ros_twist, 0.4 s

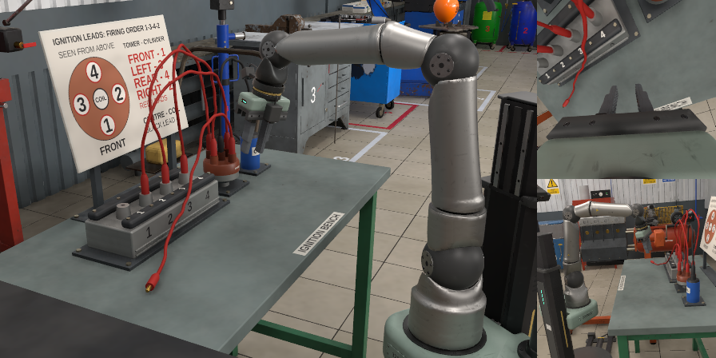R 280 -392 1000, 21 -14 -97, -96 -22 -17, 31. Base. Camera 832 754 1397, -43 -83 -35, -89 46 0

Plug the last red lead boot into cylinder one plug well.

twist: {linear: {x: 0.123, y: 0.113, z: 0.005}, angular: {x: 0.53, y: 0.30, z: -0.40}}
gripper: {position: 0.031}
cmd_vel: {linear: {x: 0.000, y: 0.000}, angular: {z: 0.000}}
